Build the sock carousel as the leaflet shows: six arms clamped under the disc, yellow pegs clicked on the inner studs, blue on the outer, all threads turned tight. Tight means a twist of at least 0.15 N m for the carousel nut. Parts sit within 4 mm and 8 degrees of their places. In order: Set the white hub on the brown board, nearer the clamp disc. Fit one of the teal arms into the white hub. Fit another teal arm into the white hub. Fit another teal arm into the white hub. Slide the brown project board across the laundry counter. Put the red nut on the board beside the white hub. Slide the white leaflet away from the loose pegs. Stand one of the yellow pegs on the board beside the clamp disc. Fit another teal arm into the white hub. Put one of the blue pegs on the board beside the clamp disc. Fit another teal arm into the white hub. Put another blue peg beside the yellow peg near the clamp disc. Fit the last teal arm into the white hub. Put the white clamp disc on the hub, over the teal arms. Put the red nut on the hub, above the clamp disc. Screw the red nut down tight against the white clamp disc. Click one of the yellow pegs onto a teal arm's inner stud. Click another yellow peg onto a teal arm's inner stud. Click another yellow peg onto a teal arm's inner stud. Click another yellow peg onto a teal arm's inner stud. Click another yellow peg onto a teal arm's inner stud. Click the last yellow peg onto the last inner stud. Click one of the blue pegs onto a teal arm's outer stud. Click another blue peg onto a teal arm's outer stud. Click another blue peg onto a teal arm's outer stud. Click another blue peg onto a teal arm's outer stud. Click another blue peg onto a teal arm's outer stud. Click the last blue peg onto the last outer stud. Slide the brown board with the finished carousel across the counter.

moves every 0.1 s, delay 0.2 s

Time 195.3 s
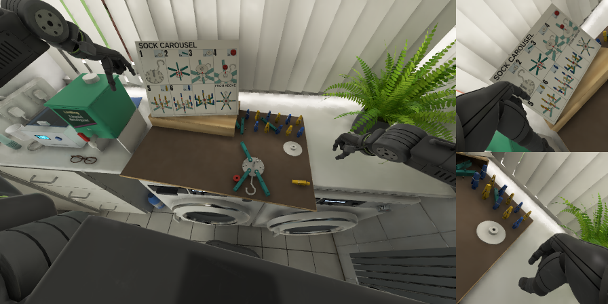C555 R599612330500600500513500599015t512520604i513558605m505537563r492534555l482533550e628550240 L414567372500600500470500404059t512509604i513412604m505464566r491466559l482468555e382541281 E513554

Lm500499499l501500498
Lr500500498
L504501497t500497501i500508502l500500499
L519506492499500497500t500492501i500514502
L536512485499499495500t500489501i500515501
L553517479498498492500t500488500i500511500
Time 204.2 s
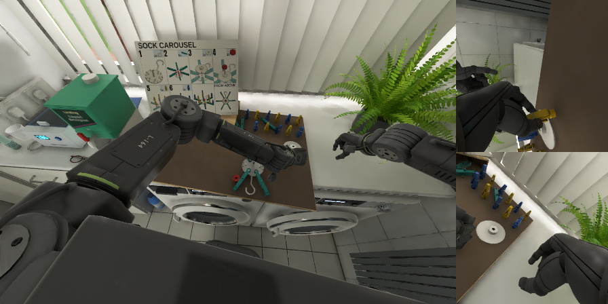C555 R599612330500600500513500599015t512520604i513558605m505537563r492534555l482533550e628550240 L566629336513571569402500519001t513470604i514451605m505462554r492464548l482466544e470565320 E513554

L498503498506495495500
L499504498
L499505499
L499506499
L499505499
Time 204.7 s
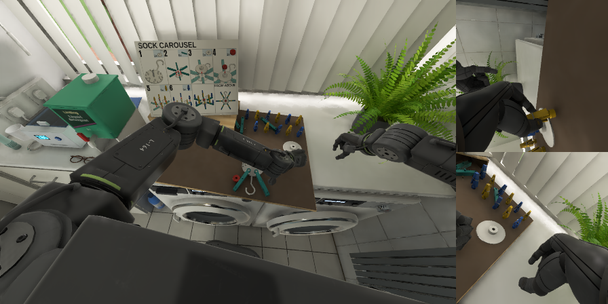C555 R599612330500600500513500599015t512520604i513558605m505537563r492534555l482533550e628550240 L566630336513567573401503515001t513470604i514451605m505462554r492464548l482466544e469569319 E513554

hold
Lt501494498m500500501r500500501
Lt501492497i501507498
Lt501491497i501508497m500500499r500500499
Lt502490497i502510497l500499499
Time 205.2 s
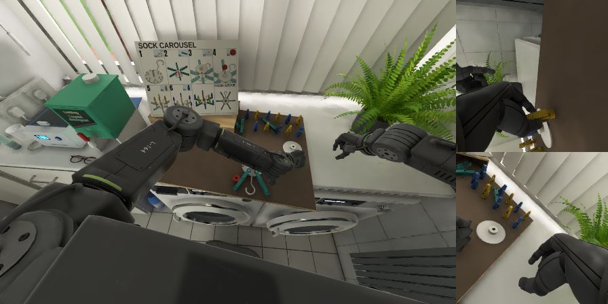C555 R599612330500600500513500599015t512520604i513558605m505537563r492534555l482533550e628550240 L566631336513567573401503515000t513470604i513451605m505463555r492464549l482466544e469571319 E513554

Lt501492498i501508498
Lt500497499i500502499m500500501r500500501l500501500
Lt500501500i500499500l500501501
Lt501502500i500499500
Lt501502500i500498500
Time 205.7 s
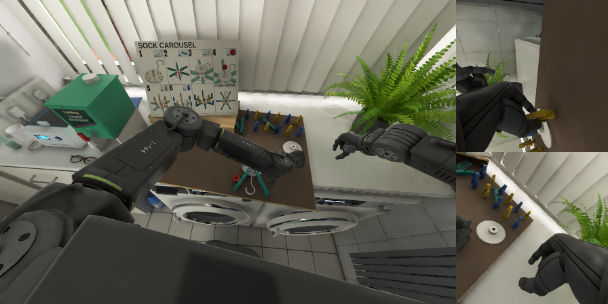C555 R599612330500600500513500599015t512520604i513558605m505537563r492534555l482533550e628550240 L566631336513567573401503515001t512469604i513450605m505463554r492464549l482466544e469571319 E513554

Lt501502500i500497500
Lt500506500i500494500m500500501r500500501l500500501
Lt500507500m500500502r500502503
Lt500506500i499496500m500502504r500501504l500500501
Lr500501504l500500501
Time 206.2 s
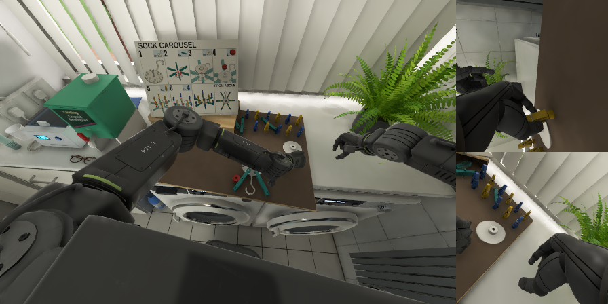C555 R599612330500600500513500599015t512520604i513558605m505537563r492534555l482533550e628550240 L566632336513567573401503515008t512475604i513445605m505462556r492465550l482466545e469571319 E513554

L498498500m500501503r500501502l501502503
L498488500r500500502
L499477499m500500502l501501502
L499469499l500500501e500476506
L499464499l500500501
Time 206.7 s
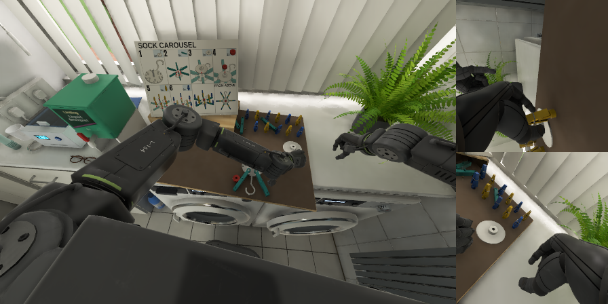C555 R599612330500600500513500599015t512520604i513558605m505537563r492534555l482533550e628550240 L565630336513567573401503515013t512479604i513442605m506464560r492466555l482468548e469571319 E513554

L499460500m500499501
L499458499l500500501
L499468499
Ll500499501
Lm500500501
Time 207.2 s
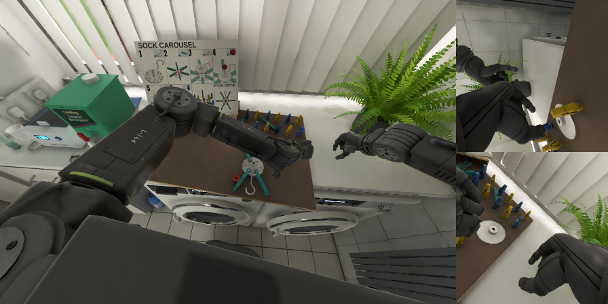C555 R599612330500600500513500599015t512520604i513558605m505537563r492534555l482533550e628550240 L566615336513567573401503515014t512479604i512442605m506464562r492466555l482468549e468560322 E513554

hold
hold
hold
B500504503
B499516509
B497531518
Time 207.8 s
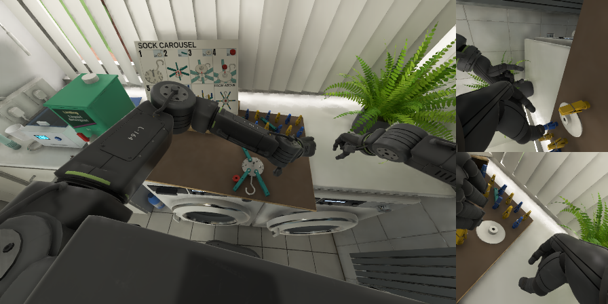C555 R599612330500600500513500599015t512520604i513558605m505537563r492534555l482533550e628550240 L566612336513567573401503515014t512479604i512442605m506464562r492466555l482467550e468557322 E513554

L492498501 B496544526
B495550530
B495549529
B496541524
B498528516
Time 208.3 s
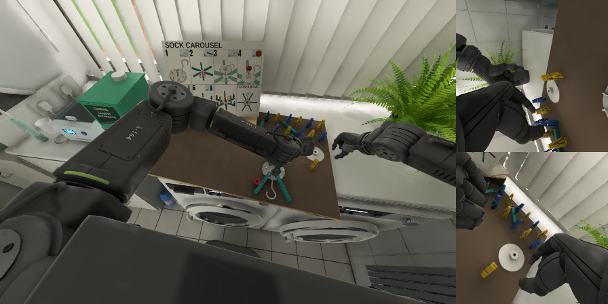C555 R598612330500600500513500599015t512520604i513558605m505537563r492534555l482533550e627550241 L564612336513567573401504515014t512479604i512442605m506464562r492466555l482467550e466557322 E513554

B499512507
hold
hold
hold
hold
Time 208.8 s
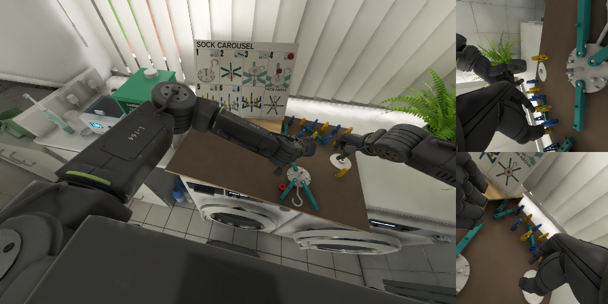C555 R600612330500600500513500599015t512520604i513558605m505537563r492534555l482533550e629550240 L566612336513567573401503515014t512479604i512442605m506464562r492466555l482467550e469557322 E513554

hold
R499499517502510499500t500502500i500499500 L472494506494501501500
R504500535504521499500t501506499i501494499m500500499l500500499 L449490512487502503500
R506500554505532498500t500502500i500498500m499500500l501500500 L429486518482502504500e430462508
R504499566506539497500t500503499i500497499 L419485521479502504500e427453501
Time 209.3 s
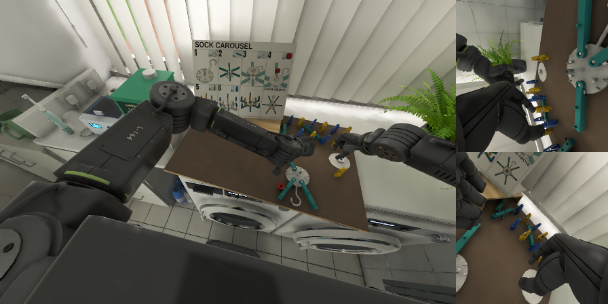C555 R599612331500600500515500599014t512520604i513558605m505537563r492534555l482533550e628550241 L564612336513568572401503515014t512479604i512442605m506464562r492466555l482467550e466556323 E513554

R503503571507542496500t501507498i501494498m500500498r500500498l500500499e462508578 L416485521479502504500e434446494
R504508570507541495500t500501500i500499500m501500500r500500501l500500501e451513578 L418485520478502504500e443438486
R504516561506537494500t500504500i500497500m500500499r500500499l500500499e446516570 L424484518480501504500e455442482
R503523552505532495500t501507498i501493498m500500497r500500498l500500498e443522561 L431484518482500503500e453463481
R502528542504526495500t499496501i499503501m500500501r500500501l500500501e443526551 L433484519483499503500e448495483
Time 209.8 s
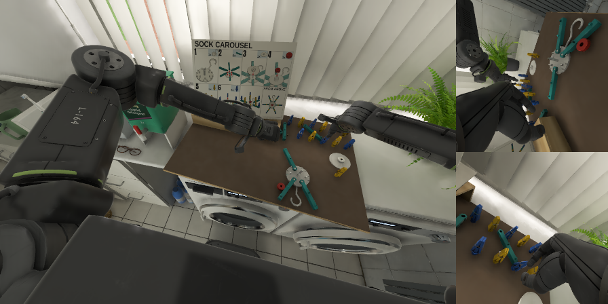C555 R603614356505600505561493579004t513527603i514551604m505537561r492534554l482533549e616552267 L533607343511585552402501519014t512479604i512442605m506464562r492466555l482467550e438538322 E513554

R501530533504521496500e445527541 L429484519481500503500e442520482
R500527524503515496500t499493502m500500502r500500502 L423485518479502504500e441530480
R499517513m500500501 L419485518478503504500e452529481
Ri500501500 L418485518478504504500e465519483
L419485518478503504500
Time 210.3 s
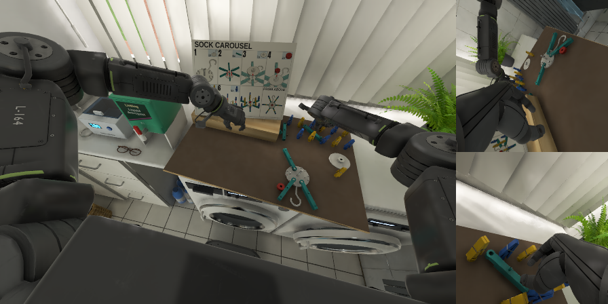C555 R604625374512599506585486552009t512524604i513555605m505537562r492534556l482533550e595561287 L504602351505596529402500518014t512479604i512442605m506464562r492466555l482467550e416535315 E513554

L432487515482503504500
L456491510488502503500
L478495504
L492498501497500501500
hold
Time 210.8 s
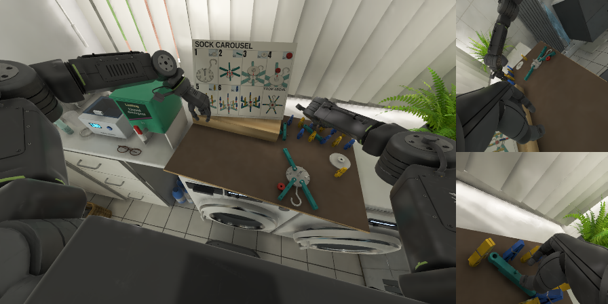C555 R604627376514599507586484549010t512523605i513555605m505536563r492534556l482533550e592563289 L475597358501600503402501521014t512479604i512442605m506464562r492466555l482467550e405540309 E513554

hold
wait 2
L501500498
R501499498
hold
L501499498
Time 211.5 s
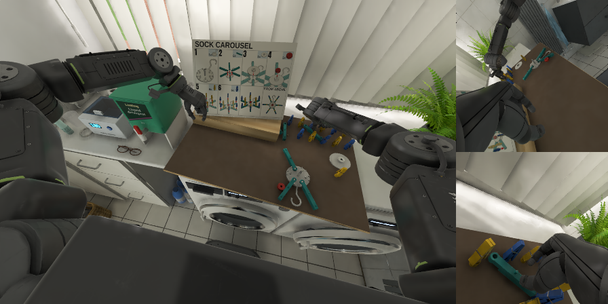C555 R604627376514599507586484549010t512523605i513555605m505536563r492534556l482533550e592563289 L473597358501600500402501521014t512479604i512442605m506464562r492466555l482467550e405541309 E513554

hold
R500499498
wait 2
R503505497
R505513497
R505521497
R503524498501500501500t500503500i500498500
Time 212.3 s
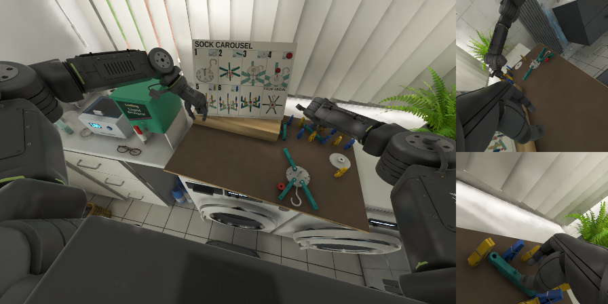C555 R605627375514599507586484549010t512523605i513555605m505536563r492534556l482533550e592563289 L473597358501600500402501521014t512479604i512442605m506464562r492466555l482467550e405541309 E513554

R501520498t500506500i500495500
R500513498t500506500
R500507498t500506500i500495500
Rt500502499i500497499
Rt501507497i501492497m500500499r500500499l500500499
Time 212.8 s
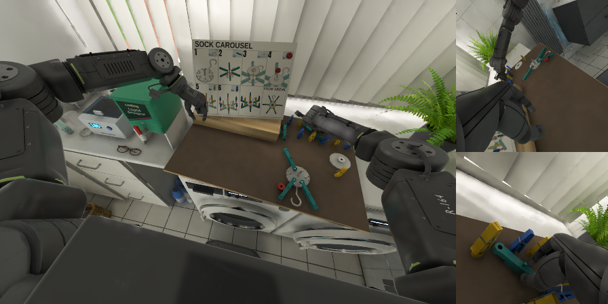C555 R606635375513599508586485549004t512527605i513552606m505536563r492534556l482533550e590568289 L473597358501600500402501521014t512479604i512442605m506464562r492466555l482467550e405541309 E513554

Rt501512495i502488495m500500497r500500497l500500498
Rt501514495i502487495l501500498
Rm500500497r500500497l501500498
Rm500500497l501500498
Rr500500498
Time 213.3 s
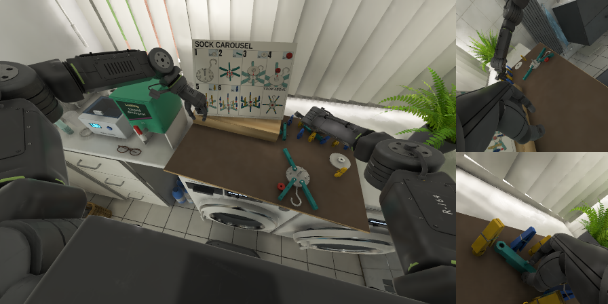C555 R606636375513599508586485549002t512529604i513550605m506537560r492534553l482533549e590569289 L473597358501600500402501521014t512479604i512442605m506464562r492466555l482467550e405541309 E513554

Rt502513496m500500497r500500498l500500498
hold
R500498498m500500497r500500498l500500498
R499497499
R499495499
R498494499m500501498r500501498l500501499
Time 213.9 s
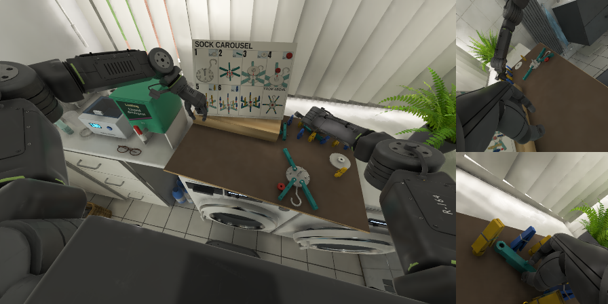C555 R606636375513599508586485549002t513529604i513550605m506537555r492534550l482533545e590569289 L473597358501600500402501521014t512479604i512442605m506464562r492466555l482467550e405541309 E513554

R498493499
R498492499
R499492499
R499492498
R500492498r499501499l500501499
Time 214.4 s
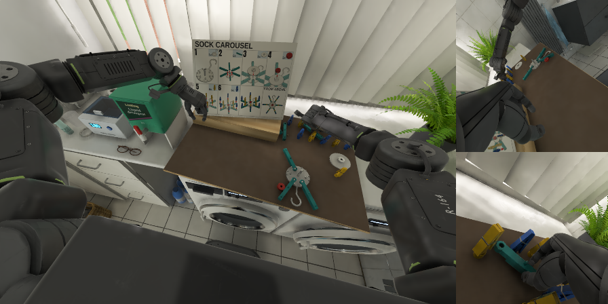C555 R605634375513599508586485549002t513529604i513550605m506538553r492534548l482534544e590567289 L473597358501600500402501521014t512479604i512442605m506464562r492466555l482467550e405541309 E513554

R500492498
R500492498
R500490498
R500487498
R500482499
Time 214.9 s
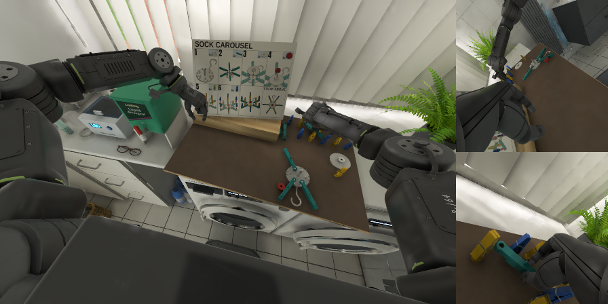C555 R605631375513599508586485549002t513529604i513550605m506538553r491535547l482535543e591566289 L473597358501600500402501521014t512479604i512442605m506464562r492466555l482467550e405541309 E513554

R500478498
R500473498e504483501
R500472497500499500500e507484498
R498475494500495500500e512484495
R496481488499487500500
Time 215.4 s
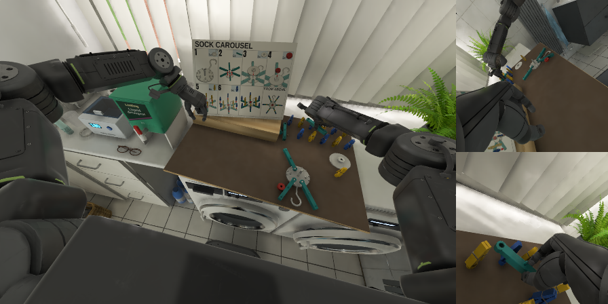C555 R605624375513599508586485548002t513529604i513550605m506538553r491535547l482535543e594562288 L473597358501600500402501521014t512479604i512442605m506464562r492466555l482467550e405541309 E513554

R493486479499476500500
R490490470500465500500
R487494461500455501500
R484497456500449501500e548490444
R483499453500445501500e542488443
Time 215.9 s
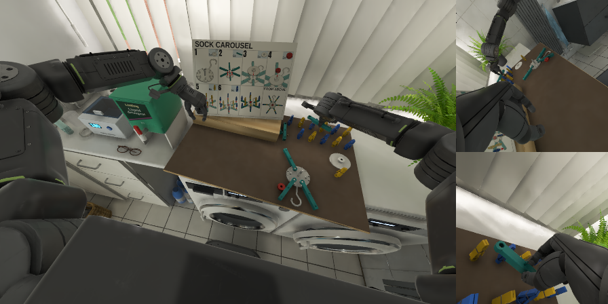C555 R603616370512599510573484567002t513529604i513550605m506538553r491535547l482535543e605556280 L473597358501600500402501521014t512479604i512442605m506464562r492466555l482467550e405541308 E513554

R482500453500444501500
R481504453499444501500
R482508456500446502500
R485512462500452502500
R488515468501459502500
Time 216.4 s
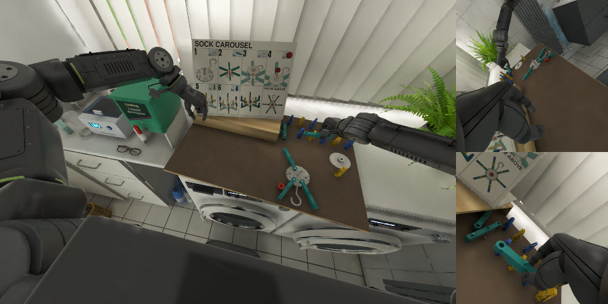C555 R595616353502599514508486599002t513529604i513550605m506538553r491535547l482535543e622551258 L473596358501600500402501521014t512479604i512442605m506464562r492466555l482467550e405541309 E513554

R489519472502463501500
R489525473502465501500
R490528476501469501500
R493528482501478502500
R496522489501486502500
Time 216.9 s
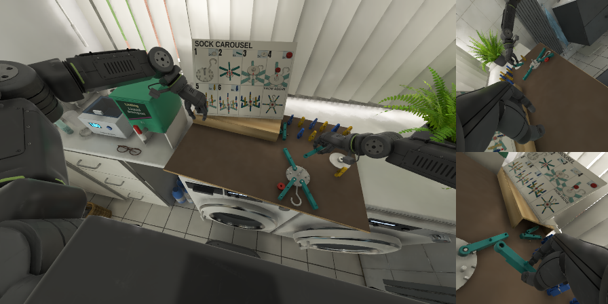C555 R590623339493599512451486586002t513529604i513550605m506538553r491535547l482535543e625551250 L473596358501600500402501521014t512479604i512442605m506464562r492466555l482467550e405541309 E513554

R498514494
hold
hold
hold
hold
